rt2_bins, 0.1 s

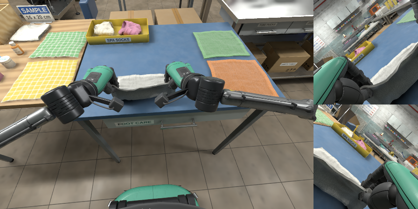R 485 -93 892, 40 10 -91, 89 22 41, 0, tips 15 39 125, 22 51 126, 3 48 125, -12 42 119, -28 49 109. L 483 100 895, 41 -11 -91, -88 22 -42, 0, tips 15 -37 125, 21 -50 126, 4 -48 126, -12 -47 122, -27 -84 110. Base. Head -5 47. Camera 131 -20 1269, 57 -5 -82, -8 -100 0

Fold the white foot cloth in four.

0 133 128 130 126 138 129 254 128 128 128 128 128 128 128 128 128 128 128 128 128 128 128 133 128 130 130 137 128 255 128 128 128 128 128 128 128 128 128 128 128 128 128 128 128 128 128 128 128 128
